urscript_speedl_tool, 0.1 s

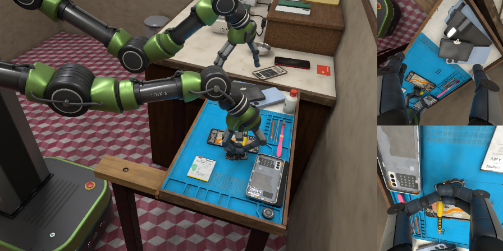R 168 593 596, 12 99 -5, -98 13 17, 0, tips 0 -8 127, 12 4 127, -12 9 130. L 171 472 874, 0 100 0, 95 0 30, 126, tips 0 75 145, 12 -74 147, -12 -74 147. Camera 621, 1 64 77, 100 -2 0

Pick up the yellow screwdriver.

speedl(in_tool([0.004, 0.016, -0.075, 0.03, 0.18, -0.02]), a=5) # right
rq_move(255) # right
set_thumb([0.000, 0.000, 0.000]) # right
set_index([0.000, -0.015, 0.002]) # right
set_middle([0.000, -0.011, 0.001]) # right
speedl(in_tool([0.000, 0.000, 0.000, 0.00, 0.00, 0.00]), a=5) # left
rq_move(0) # left
set_thumb([0.000, 0.000, 0.000]) # left
set_index([0.000, 0.000, 0.000]) # left
set_middle([0.000, 0.000, 0.000]) # left
